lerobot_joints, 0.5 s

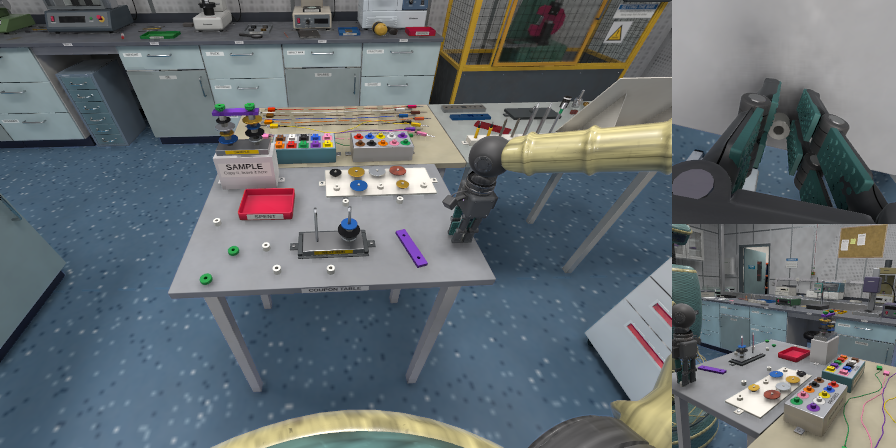R joints 153 67 10 117 -80 -65 -44, 588 -503 27, 1 -1 -100, 97 -24 1, 18. Torso joints 521. Camera 130 -24 595, 70 -20 -68, -28 -96 0
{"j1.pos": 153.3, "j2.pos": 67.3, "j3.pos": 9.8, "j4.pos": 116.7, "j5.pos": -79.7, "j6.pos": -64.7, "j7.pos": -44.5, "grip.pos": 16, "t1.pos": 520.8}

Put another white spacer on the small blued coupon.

{"j1.pos": 157.0, "j2.pos": 67.5, "j3.pos": 10.2, "j4.pos": 116.9, "j5.pos": -77.6, "j6.pos": -68.3, "j7.pos": -45.1, "grip.pos": 9, "t1.pos": 521.2}
